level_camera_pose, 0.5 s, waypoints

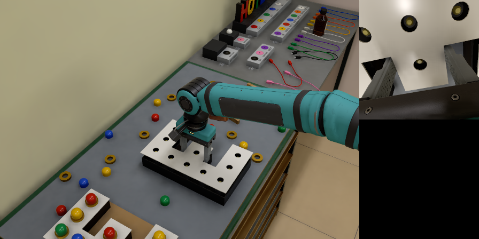R 34 850 813, 0 100 0, -84 0 54, 70. Camera 927, -1 66 75, 100 2 0
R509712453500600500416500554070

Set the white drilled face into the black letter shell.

R509715453500600500416500555057
